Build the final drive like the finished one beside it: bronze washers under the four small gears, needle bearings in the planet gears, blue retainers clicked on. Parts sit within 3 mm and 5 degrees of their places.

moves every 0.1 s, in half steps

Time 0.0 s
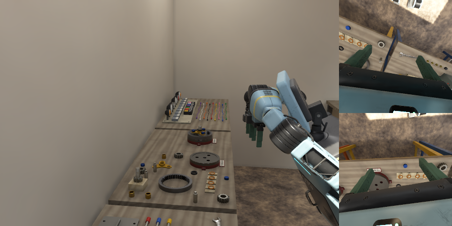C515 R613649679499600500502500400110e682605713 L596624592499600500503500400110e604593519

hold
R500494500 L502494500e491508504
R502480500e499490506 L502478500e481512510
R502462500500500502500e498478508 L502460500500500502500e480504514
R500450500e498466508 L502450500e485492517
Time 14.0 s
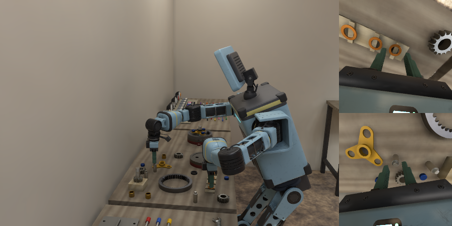C515 R481691696500600500502500400032e540633745 L554699638500600500502500400045e565634562

R500528500
R500530500
R500530500
R500524500
R500516500
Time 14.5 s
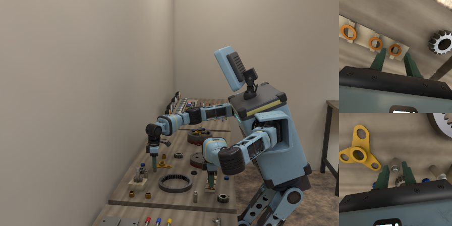C515 R481699696500600500502500400032e540637744 L554699638500600500502500400045e565634562

R500508500
hold
hold
R502500499500500500468
hold
R500500500
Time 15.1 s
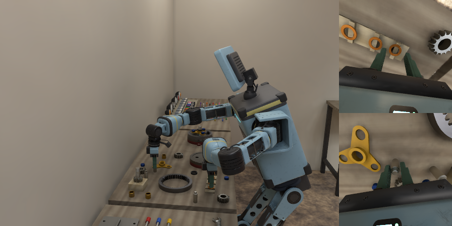C515 R481699696500600500502500400019e541637744 L554699638500600500502500400045e565634562

hold
hold
hold
R500496502
R505480503
R515462508
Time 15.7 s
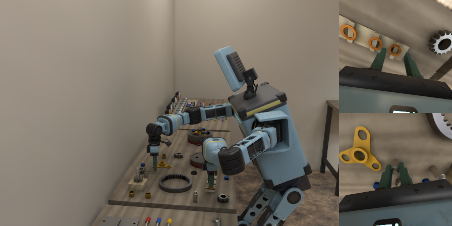C515 R482696696500600500502500400019e540637746 L554699638500600500502500400045e565634562

R538456520500498500500e496476567
R560460531e500478591 Le498492501
R576468542e508486599
R588474544e515492596
R593484548e522496594
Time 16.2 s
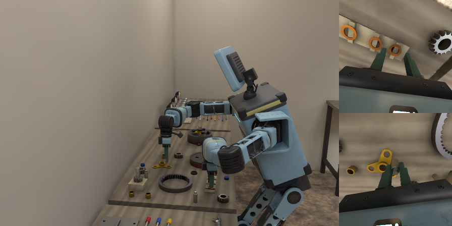C515 R498688704499600500503500400019e542632768 L554699638500600500502500400045e565632562

R595486548499498498500e525496589
R595486548
R595488548
R595486548
R595488548
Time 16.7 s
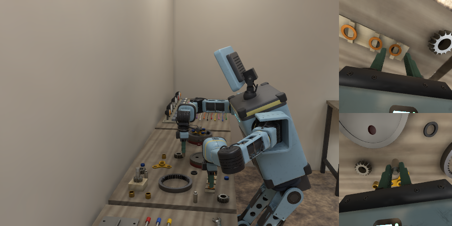C515 R526684718499600500504500400019e550632790 L554699638500600500502500400045e565633562

R593494548500498498500e538494561
R592504545e539498557
R571516536e533506543
R546530524
R522524510
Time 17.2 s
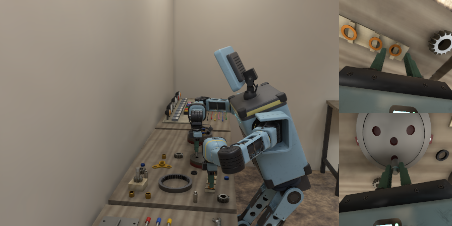C515 R543687728500600500505500400019e559633803 L554699638500600500502500400045e565633562

R510512502
hold
hold
hold
R498500500 L500502500
R498504501 L502506500
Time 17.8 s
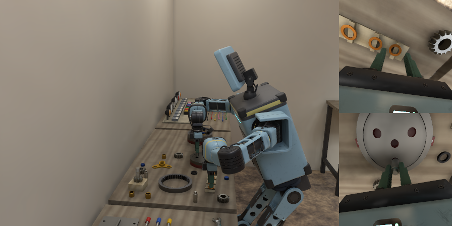C515 R544689728500600500505500400019e560633804 L554699638500600500502500400045e565633562

R498506501 L501508502
R500506502 L501506502
R500508500 L502506500
R500510500 L500506500
R500508500 L500506500
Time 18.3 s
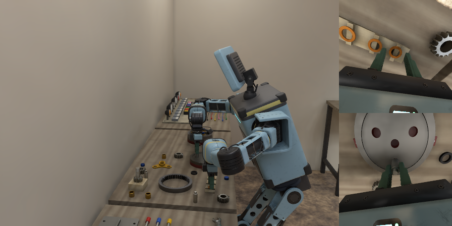C515 R544691728500600500505500400019e560635804 L555701638500600500502500400045e564634563

R500508500 L500504500
R500510500 L500504500
R500510500 L500506500
R500508500 L500506500
R500508500 L500506500
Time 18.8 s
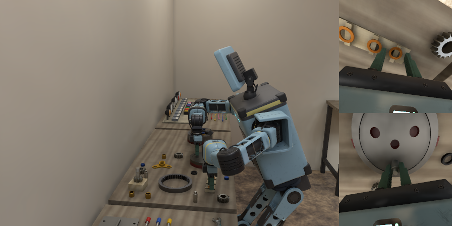C515 R544694728500600500505500400019e560636804 L555702638500600500502500400045e564634563

R500506500
hold
hold
R500500500500500500510 L500500500500498500460
R500500500500500500508 L500500500500498500460
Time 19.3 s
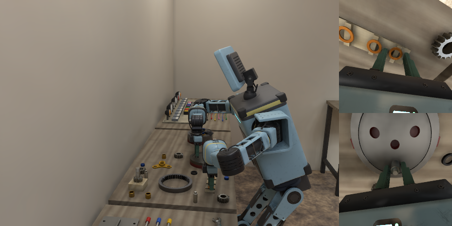C515 R544694728500600500505500400029e560636804 L555702638500600500502500400033e564635563

L500500500500500500460
hold
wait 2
R500494500 L500494500
R500474500 L499474504
R494450499 L500454518
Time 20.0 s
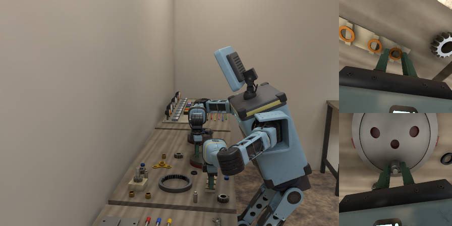C515 R544692728500600500505500400027e560635804 L555700638500600500502500400031e564634563

R481426493500502500500 L502446550
R458424487500506500500e480456481 L501452581
R427452480500508500500e472468464 L500472601498498500500
R404488470500508500500e465490450 L500490609
R397514466500506500500e464506446 L499500611
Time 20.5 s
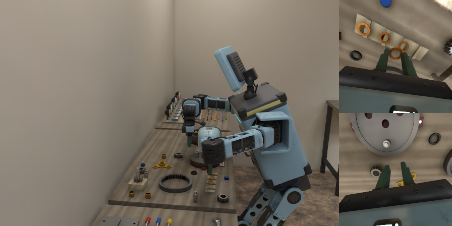C515 R532678725500600500500500400027e554628797 L555690657500600499503499400031e547631584

R399530467500506500500e465514442 L502504610
R400538469500508500500e467516440 L501504612
R410540474500508502500 L501504612
R433540479500506502500 L501504612502498500500e482504615
R458532487501506502500 L501502612e491500611
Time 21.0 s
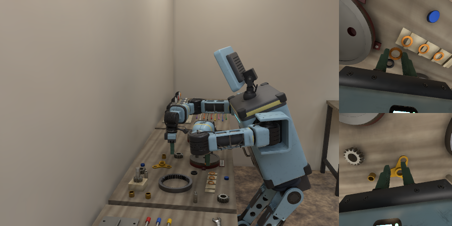C515 R506687716501600500493500400027e546632782 L555691690500600499504499400031e538633616

R481520493 L501504612
R496508499500500502500 L501506612
L500508609
L500512601
L498520574
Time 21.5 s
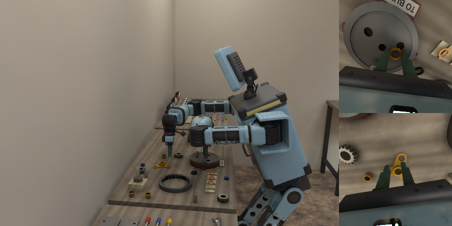C515 R503689715500600500492500400027e546633780 L556693720501600499504499400031e540635645

L499520547501498502500
L497512520
hold
hold
hold
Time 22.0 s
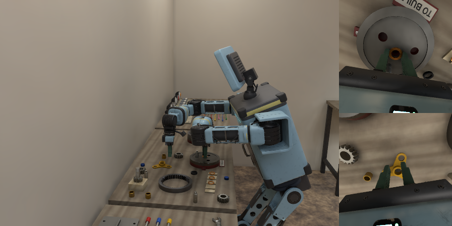C515 R503689715500600500492500400027e546633780 L556696726499600500505500400031e542636651

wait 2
L500502500
L498504501
L498506501
L500508500
L500508500
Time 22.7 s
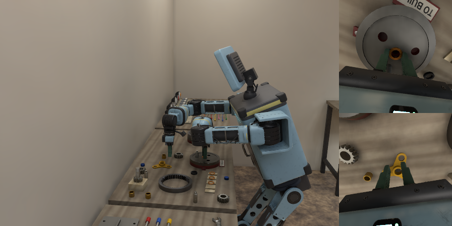C515 R503689715500600500492500400027e546633780 L556697726500600500505500400031e542637651

hold
hold
R500502500500500500518 L500502500500500500510
L500502500500500500509
R500500500
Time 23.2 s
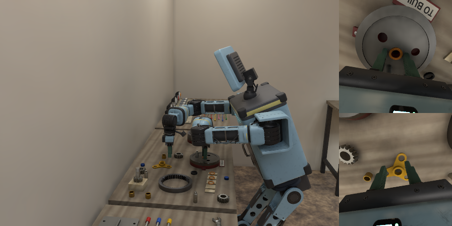C515 R503690715500600500492500400045e546633780 L556698726499600500505500400040e542637651

hold
L499496498
L497476495
L496456483
L491446452
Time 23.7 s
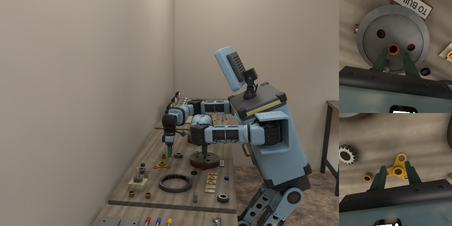C515 R503689715500600500492500400045e546633780 L555691723499600500505500400040e541634649

L483450426500502498500
L480468406
L480486396
L481496394500500500500
L479500394
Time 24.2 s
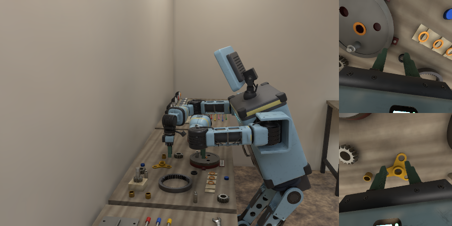C515 R503689715500600500492500400045e546633780 L550685697500600501504501400040e537630624

L479500394
R503500497 L479500394
R512500484 L480500396
R524502471 L480502396
R536504455 L479502394498502500500
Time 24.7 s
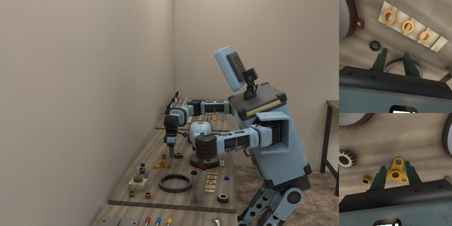C515 R507690711500600500492500400045e545633779 L544685668500600501504501400040e543630594

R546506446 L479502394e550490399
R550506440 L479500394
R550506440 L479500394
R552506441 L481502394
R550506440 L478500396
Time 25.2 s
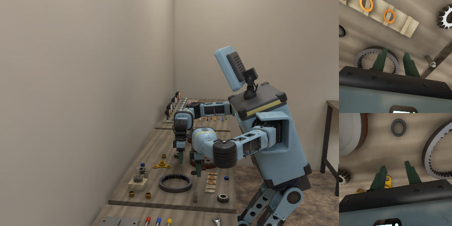C515 R520691695500600500492500400045e543635770 L538685639500600500503500400040e559629568

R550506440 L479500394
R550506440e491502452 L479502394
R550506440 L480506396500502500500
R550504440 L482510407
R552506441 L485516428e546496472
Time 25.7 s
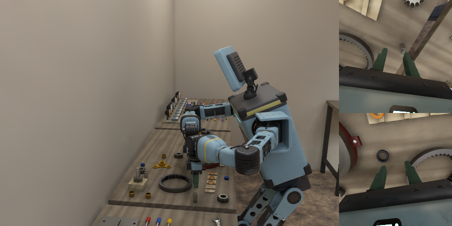C515 R532693680500600500492500400045e541637757 L533686614500600501502501400040e579629552

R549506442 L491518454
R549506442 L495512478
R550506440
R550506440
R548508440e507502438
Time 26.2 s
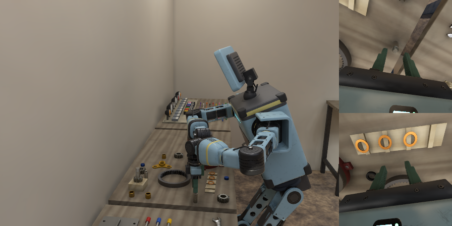C515 R547695662500600500492500400045e541639741 L532689608500600500502500400040e582628550

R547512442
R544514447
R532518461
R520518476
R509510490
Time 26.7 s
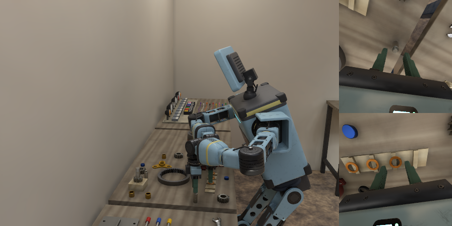C515 R556699651500600500492500400045e544642728 L532689608500600500502500400040e582628550

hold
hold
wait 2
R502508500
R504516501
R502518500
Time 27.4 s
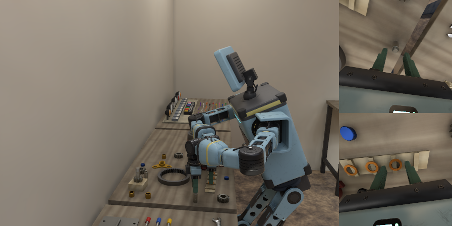C515 R557701651500600500492500400045e544643728 L532689608500600500502500400040e582628550

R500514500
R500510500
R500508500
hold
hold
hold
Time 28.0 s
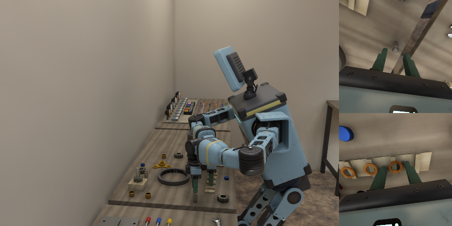C515 R557703651500600500492500400045e545644728 L532689608500600500502500400040e582628550

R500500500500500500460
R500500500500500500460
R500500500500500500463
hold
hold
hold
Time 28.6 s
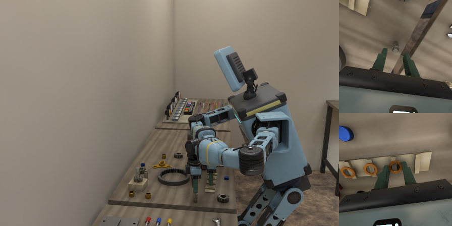C515 R557703651500600500492500400031e545644728 L532689608500600500502500400040e582628550

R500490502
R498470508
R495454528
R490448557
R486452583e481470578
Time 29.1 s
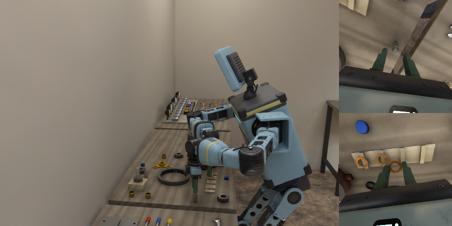C515 R556695657500600499492499400031e542641734 L532689608500600500502500400040e582628550

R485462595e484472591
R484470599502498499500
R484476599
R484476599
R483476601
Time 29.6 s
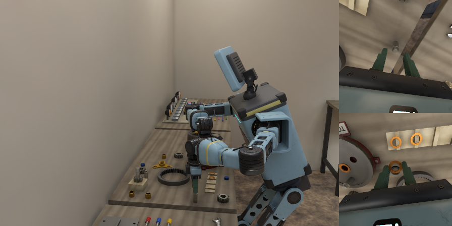C515 R551685687500600500493500400031e541635761 L532689608500600500502500400040e582628550

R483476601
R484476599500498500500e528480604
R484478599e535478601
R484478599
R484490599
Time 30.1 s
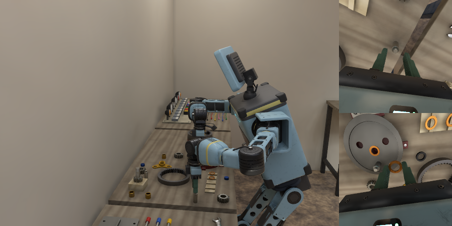C515 R547680711500600500494500400031e549631789 L532689608500600500502500400040e582628550

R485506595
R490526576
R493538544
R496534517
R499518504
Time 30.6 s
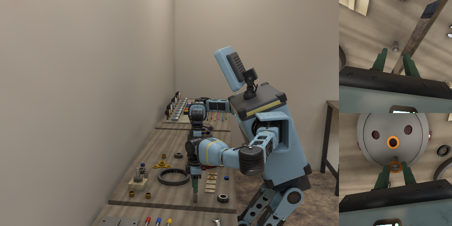C515 R544686728500600500494500400031e560634804 L532689608500600500502500400040e582628550

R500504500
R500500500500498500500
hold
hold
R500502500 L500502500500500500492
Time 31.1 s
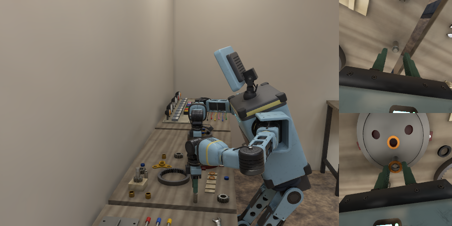C515 R544687728500600500495500400031e560634804 L532689608500600500502500400040e582628550

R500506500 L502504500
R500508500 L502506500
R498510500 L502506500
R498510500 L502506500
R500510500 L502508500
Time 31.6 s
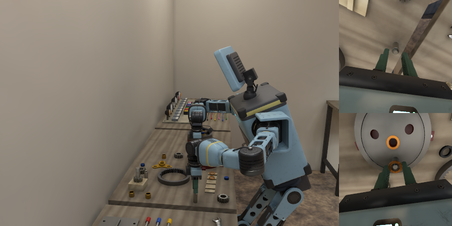C515 R544689728500600500495500400031e560635804 L532691608500600500502500400032e582629550

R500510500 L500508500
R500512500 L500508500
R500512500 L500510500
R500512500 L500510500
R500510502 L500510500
